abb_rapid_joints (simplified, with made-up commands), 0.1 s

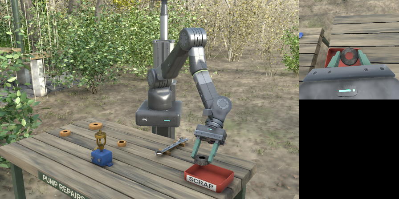R joints -33 63 75 -75 40 -63, 732 250 92, 66 -31 -68, -42 -91 1, 55. Torso joints 481. Base. Camera 1723 226 570, -95 -16 -25, -17 99 -1
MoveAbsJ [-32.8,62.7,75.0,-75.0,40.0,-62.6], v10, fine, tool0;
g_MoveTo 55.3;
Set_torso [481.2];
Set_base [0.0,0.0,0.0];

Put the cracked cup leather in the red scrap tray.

MoveAbsJ [-34.3,65.5,71.5,-74.1,39.9,-63.8], v300, fine, tool0;
g_MoveTo 45.4;
